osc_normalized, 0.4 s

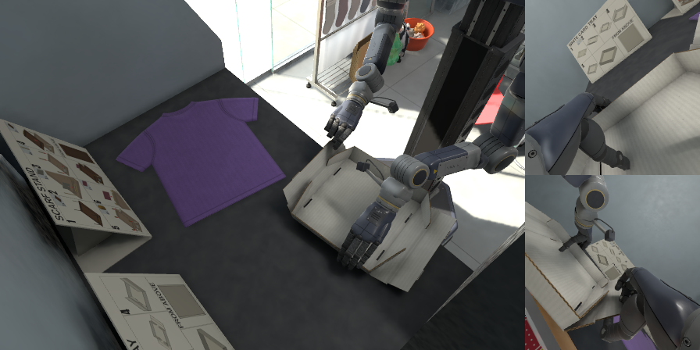R 375 -90 841, 65 4 -76, 68 42 60, 29, tips 16 16 107, 16 77 108, 5 43 75, -10 40 66, -21 39 60. L 537 145 790, 25 4 -97, -96 -13 -25, 96, tips 13 11 122, 21 -105 124, 4 -106 125, -12 -107 122, -28 -103 103. Base. Camera 970 356 1738, -34 -47 -82, -77 64 -4

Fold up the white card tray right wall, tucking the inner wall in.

[-0.004, 0.081, 0.054, -0.053, -0.060, 0.008, 0.45, 0.000, 0.000, 0.000, 0.000, 0.000, 0.000, 0.006, 0.004, -0.002, 0.000, 0.000, 0.000, 0.000, 0.000, 0.000, 0.001, -0.002, -0.006, 0.000, 0.000, 0.000, -1.00, -0.008, -0.003, 0.003, 0.000, 0.000, 0.000, 0.000, 0.000, 0.000, 0.000, 0.000, 0.000, 0.000, 0.000, 0.000, 0.000, 0.000, 0.000]
